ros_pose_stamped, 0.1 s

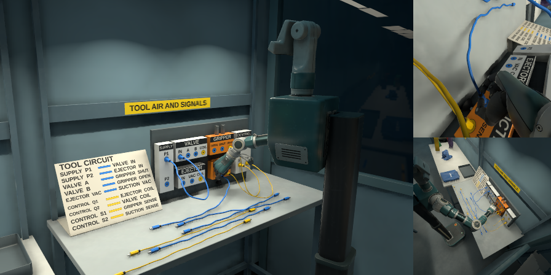R 611 -380 84, 49 -42 -76, 25 91 -34, 3, tips 18 34 106, 21 58 108, 7 45 62, -10 43 56, -22 42 50. Base. Camera -340 1050 661, 58 -79 -21, -81 -59 1
pose: {position: {x: 0.6112, y: -0.3805, z: 0.0845}, orientation: {x: 0.072, y: 0.936, z: -0.202, w: 0.278}}
gripper: {position: 0.0025}
thumb: {thumb_x: 0.0183, thumb_y: 0.0337, thumb_z: 0.1061}
index: {index_x: 0.0205, index_y: 0.0577, index_z: 0.1083}
middle: {middle_x: 0.0065, middle_y: 0.0448, middle_z: 0.0625}
ring: {ring_x: -0.0098, ring_y: 0.0434, ring_z: 0.0559}
little: {little_x: -0.0221, little_y: 0.0420, little_z: 0.0503}
base: {forward: 0.0000, left: 0.0000, turn_left: 0.000}

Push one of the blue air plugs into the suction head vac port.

pose: {position: {x: 0.6128, y: -0.3816, z: 0.0848}, orientation: {x: 0.065, y: 0.933, z: -0.202, w: 0.291}}
gripper: {position: 0.0000}
thumb: {thumb_x: 0.0182, thumb_y: 0.0467, thumb_z: 0.0981}
index: {index_x: 0.0218, index_y: 0.0421, index_z: 0.0982}
middle: {middle_x: 0.0065, middle_y: 0.0448, middle_z: 0.0626}
ring: {ring_x: -0.0101, ring_y: 0.0430, ring_z: 0.0558}
little: {little_x: -0.0218, little_y: 0.0420, little_z: 0.0503}
base: {forward: 0.0001, left: -0.0001, turn_left: 0.000}
